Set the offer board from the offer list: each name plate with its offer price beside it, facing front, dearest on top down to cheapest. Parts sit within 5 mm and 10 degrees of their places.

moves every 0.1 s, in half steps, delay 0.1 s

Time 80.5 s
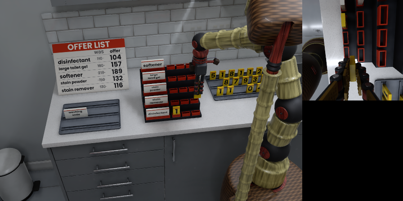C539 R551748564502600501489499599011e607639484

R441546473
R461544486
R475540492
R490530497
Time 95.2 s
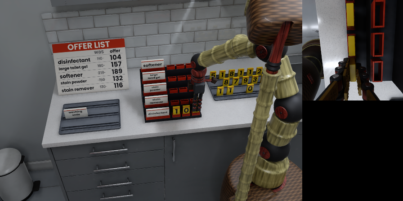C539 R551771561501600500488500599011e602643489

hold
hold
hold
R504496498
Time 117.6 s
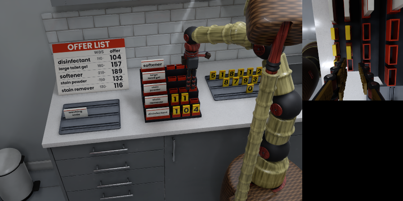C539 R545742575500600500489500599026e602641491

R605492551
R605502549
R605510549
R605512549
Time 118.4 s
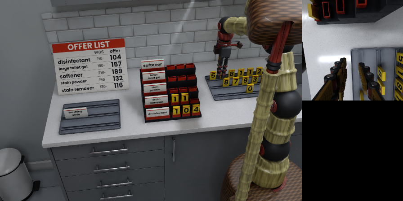C539 R588742596499600499489501599026e611642498

R605506551
R605506549
R605504549
R603504549
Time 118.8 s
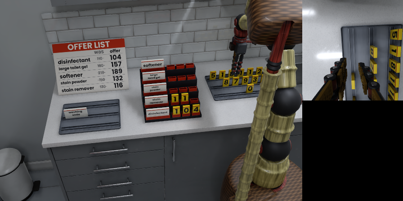C539 R610744606499600499489501599026e616644506

R603506547
R603512547
R603516547
R599522547
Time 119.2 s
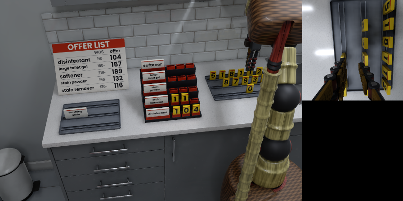C539 R632746617499600499489501599026e623648516

R596530543
R586540538
R571544532
R552544523
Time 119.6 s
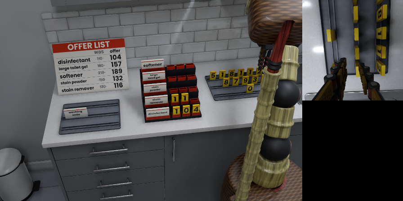C539 R652752626499600499489501599026e631656527

R534544515
R517536506
R506524501
R502512498
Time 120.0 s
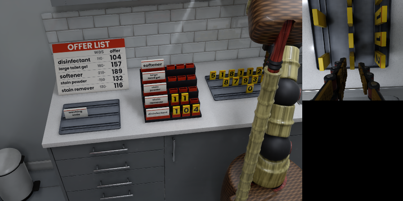C539 R661762631499600499489501599026e636661533

hold
hold
hold
hold
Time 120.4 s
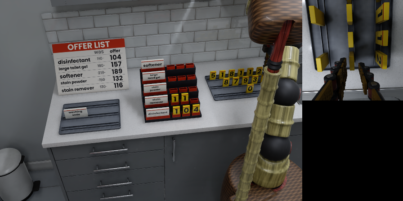C539 R661764631500600500489500599026e636661534

hold
R496496496
R495496494
hold
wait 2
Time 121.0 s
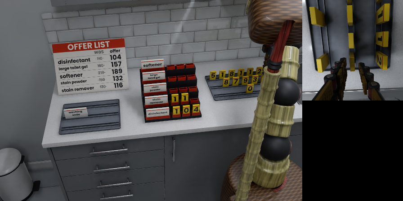C539 R660763630500600500489500599026e636661533

R500504498
R500512496
R500526496
R500536496
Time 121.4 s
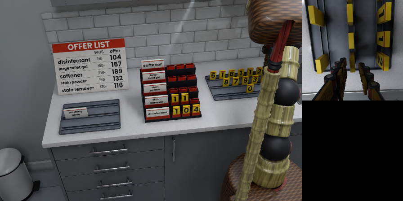C539 R661766630500600500489500599026e636662534

R500538496
R500530498
R498518498
R498508496
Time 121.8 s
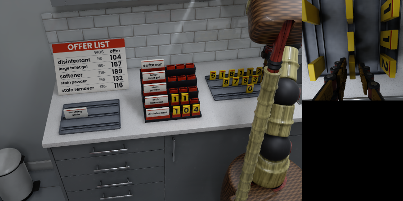C539 R661774630499600499489501599026e636664536

hold
hold
R500496498
R500498498502500500474
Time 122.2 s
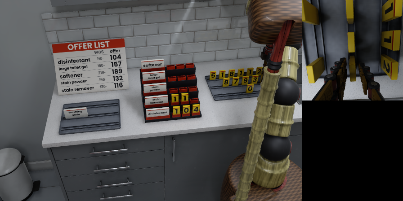C539 R660775630500600500489500599026e636664536

hold
hold
hold
hold
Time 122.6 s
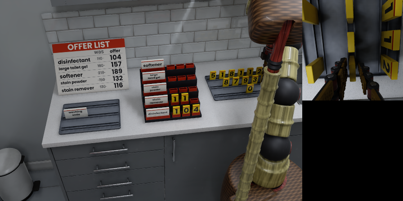C539 R661775630500600500489500599022e636664536

hold
hold
hold
hold
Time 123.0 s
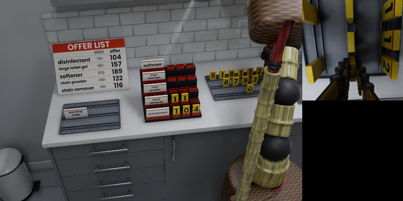C539 R661775630500600500489500599012e636664536

hold
R500490496
R500480496
R498460496
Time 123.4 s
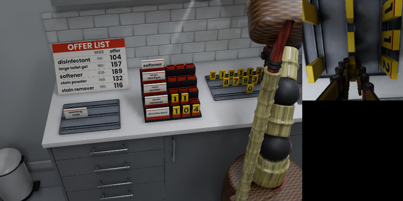C539 R661774630500600500489500599011e636664536

R496436496
R487414491
R472404482
R451406472
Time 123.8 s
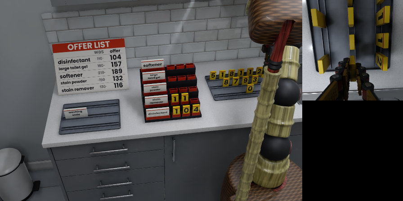C539 R659761629500600501489499599011e635660532

R428424460
R411446450
R403462447
R401474445
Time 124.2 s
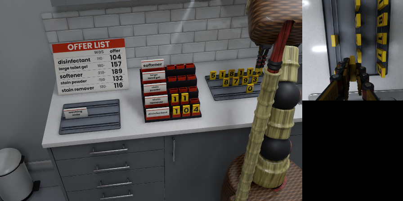C539 R643746621501600501489499599011e628651521

R398484443
R396488443
R396490443
R396494443
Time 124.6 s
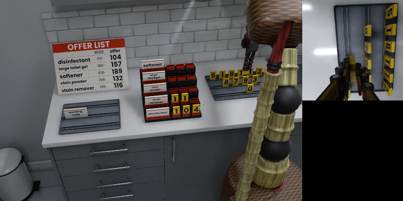C539 R622743610501600501489499599011e620645509

R396494443
R396492443
R396490443
R396488443
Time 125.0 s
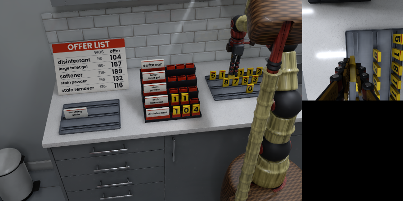C539 R600742598501600501489499599011e614642499

R396486443
R398486443
R398488443
R399494445
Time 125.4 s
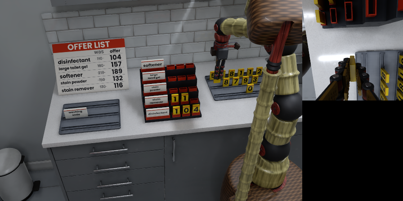C539 R578740587501600501489499599011e611640491

R399502447
R407514450
R422524457
R441534465
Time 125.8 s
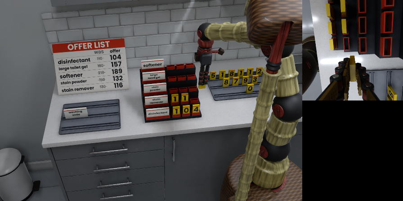C539 R558741577501600501489499599011e607640488

R462538477
R479534488
R493524495
R500512496
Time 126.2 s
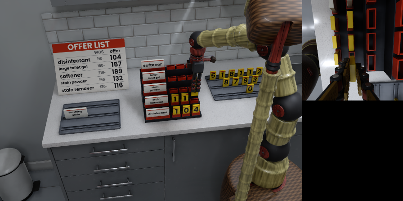C539 R550749573501600501489499599011e603641490

R502504498
hold
hold
hold
hold
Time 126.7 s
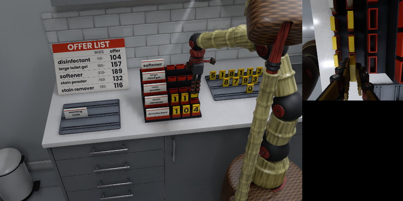C539 R550750572501600501489499599011e603642490

R504496500
R506496499
R508496501
hold
hold
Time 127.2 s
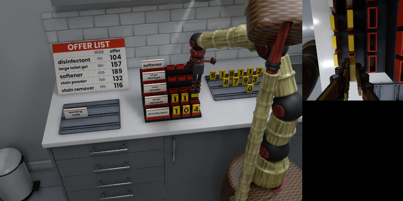C539 R550750573500600501489499599011e603641490

hold
R502508498
R502518498
R502522498
R502518498
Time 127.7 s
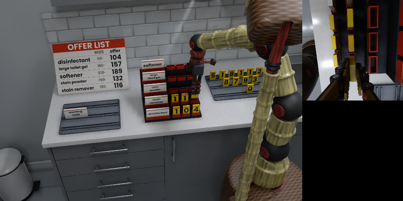C539 R550753573501600501489499599011e603642491

R502518498
R504520498
R504518500
R502516500
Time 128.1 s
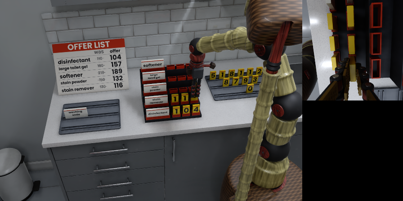C539 R550757572501600501489499599011e602643492

R502508500
hold
hold
R504498500498500500515
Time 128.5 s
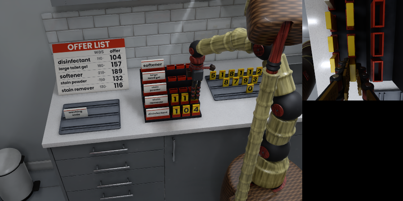C539 R550760572500600501489499599011e601643493

hold
hold
R502498498
hold
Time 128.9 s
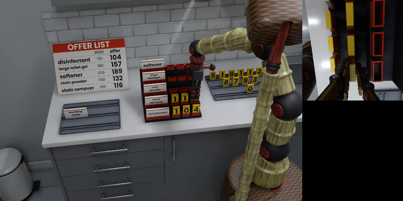C539 R550760573500600500489500599015e601643493

hold
hold
hold
R504490500
R504482500
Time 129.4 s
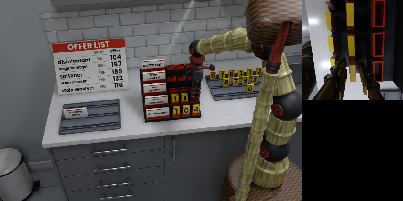C539 R550760572500600500489500599026e601643493

R504464500
R504442500
R515426511
R533420527
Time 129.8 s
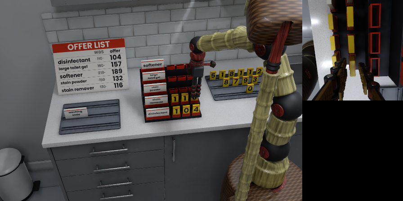C539 R550753573500600500489500599026e602642491

R555432547
R570454564
R579478573
R583494577
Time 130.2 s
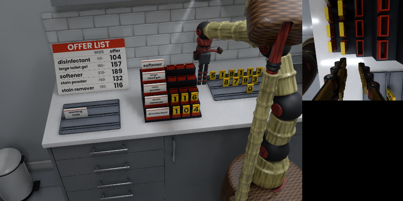C539 R560740582500600500489500599026e606641492

R585504574502498498500
R585512574
R583514575
R583516575
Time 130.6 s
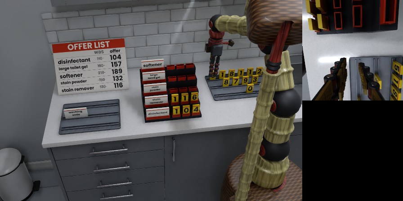C539 R577740598500600499488501599026e608643501

R583514577
R583512577
R583510575
R583510573
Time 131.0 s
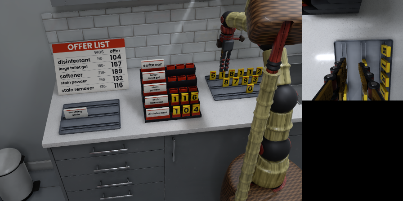C539 R595743614500600499488501599026e611647514

R581512575
R581518575502502500500
R579524571
R575532567
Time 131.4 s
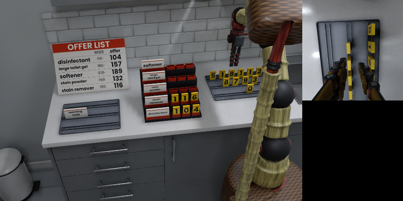C539 R612746630499600499489501599026e616655527

R566540560
R555546549
R539546535
R524542522
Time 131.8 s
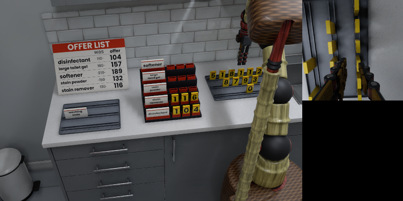C539 R626754643499600499489501599026e622664540

R513534511
R504524504
R500512498
hold
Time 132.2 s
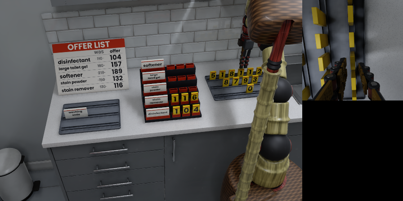C539 R630763647499600499489501599026e624669545

hold
hold
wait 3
R495496494
hold
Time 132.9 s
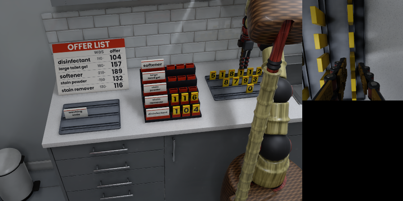C539 R630763647500600500489500599026e623669545

hold
hold
R500504498
R500514498
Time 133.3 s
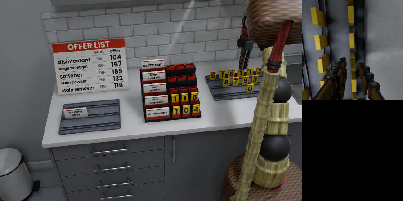C539 R630763647500600500489500599026e623668544

R500528498
R502536498
R500538498
R500530496
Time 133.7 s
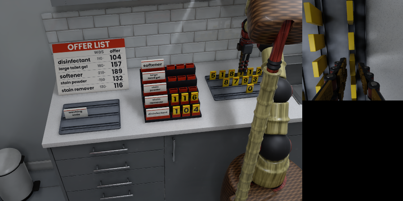C539 R630770647500600500489500599026e623670546

R498518496
R500510496
hold
hold
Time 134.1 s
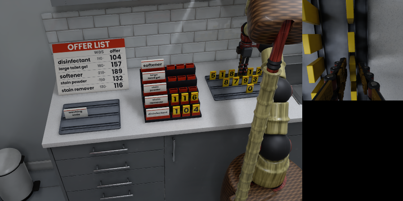C539 R630775647500600500489500599026e623672547

R500496498500500500474
hold
hold
hold
hold
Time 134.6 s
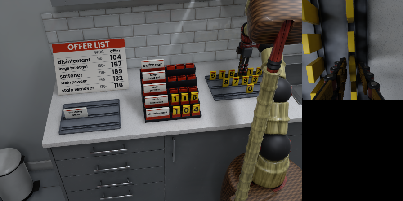C539 R630775647499600500489500599026e624672547

hold
hold
hold
hold
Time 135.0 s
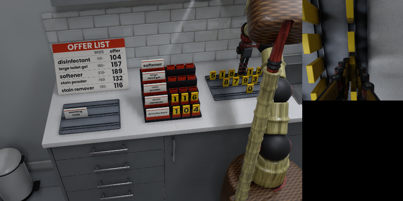C539 R630775647500600500489500599012e624672547

hold
R498494498
R498486496
R500474496
